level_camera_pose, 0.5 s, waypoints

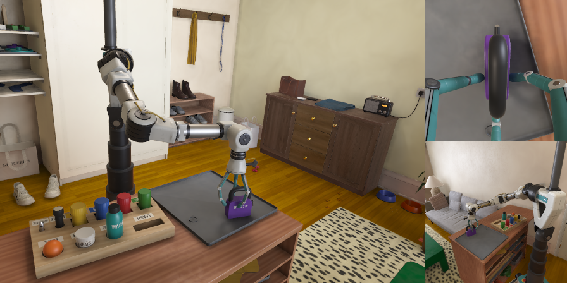R 133 669 1097, 0 100 0, -17 0 -98, 47, tips 0 -30 200, 26 15 200, -27 15 200. Base. Camera 738, 3 35 94, 100 -8 0
R533667524500600500483500402047t500500500i500500500m500500500 B500500500

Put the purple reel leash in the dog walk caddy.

R533666524500600500483500402022t500519495i478488493m521488494
